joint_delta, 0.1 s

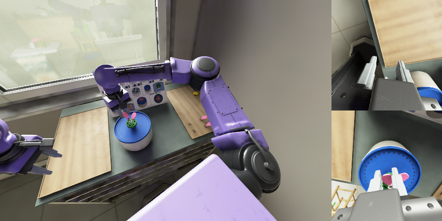R joints 109 23 78 87 -40 -105 80, 518 -51 178, 0 0 -100, 25 -97 0, 23. L joints 144 58 46 121 -35 -98 137, 420 240 197, 0 0 -100, 83 -55 0, 44. Torso joints 730. Base. Head -32 50. Camera 115 -41 612, 54 -34 -77, -54 -84 0

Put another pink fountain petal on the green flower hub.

R494496499494500500491477 B500500500 E500500
